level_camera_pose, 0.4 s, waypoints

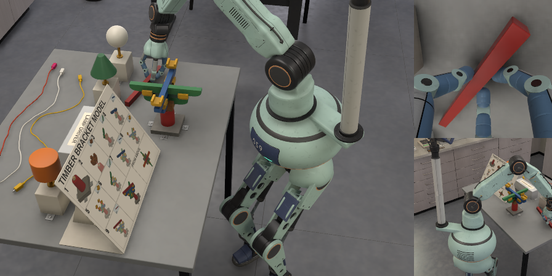R -214 1202 1651, -19 97 -17, 90 10 -43, 24, tips 0 -21 147, 16 11 147, -16 10 147. Base. Camera 1225, 0 68 73, 100 1 0
R446800663481597483590510457024t500500500i500500500m500500500 B500500500

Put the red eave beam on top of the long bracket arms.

R446800663481597483590510457000t500524489i481486488m521484487
